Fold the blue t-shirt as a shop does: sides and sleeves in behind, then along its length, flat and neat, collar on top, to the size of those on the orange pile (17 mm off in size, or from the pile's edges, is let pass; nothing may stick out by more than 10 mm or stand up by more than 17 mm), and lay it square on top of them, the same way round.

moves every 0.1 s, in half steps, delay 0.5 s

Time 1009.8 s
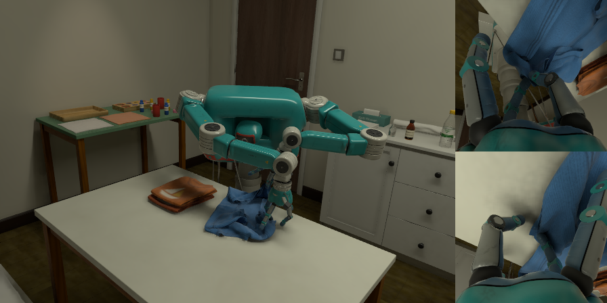C519 R546657530495600504424493565030t500478623i596500609m500522623r404500609e487595565 L541643571466594507454490412000t500504623i576500621m500492621r415500618e631596565

hold
hold
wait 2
R500502500501502502500t500504501m500496501
R498502501505502505500t500504500
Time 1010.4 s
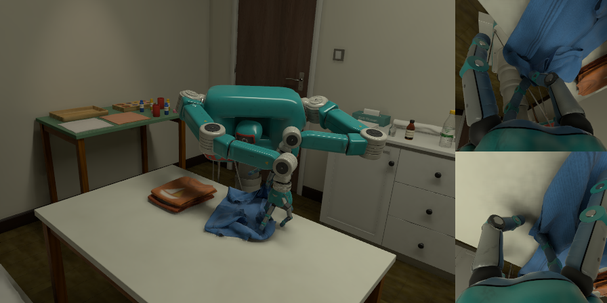C519 R546658531495600505424493565029t500479623i596500609m500521623r404500609e487596565 L541643571466594507454490412000t500504623i576500621m500492621r415500618e631596565

R497502503505502505500t500505500m500495500
R497504503t500505500m500494500
R497504503501500502500t500505500m500494500
Rt500504500m500495500
R497502503501500502500t500504500m500495500
R495502505t500504500m500495500
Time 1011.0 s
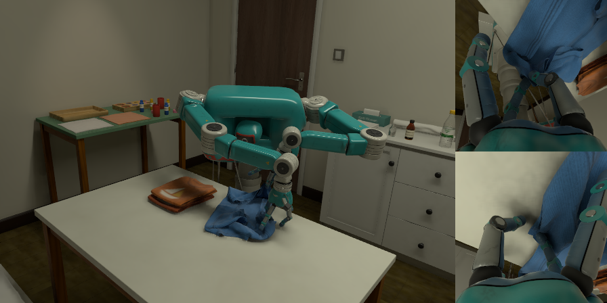C519 R546658530493600506425491565027t500480623i596500609m500520623r404500609e489595566 L541643571467594507454490412000t500504623i576500621m500492621r415500618e631596565

Rt500504500m500496500
Rt500504500m500496500
Rt500505500m500496500
Rt500505500m500501500
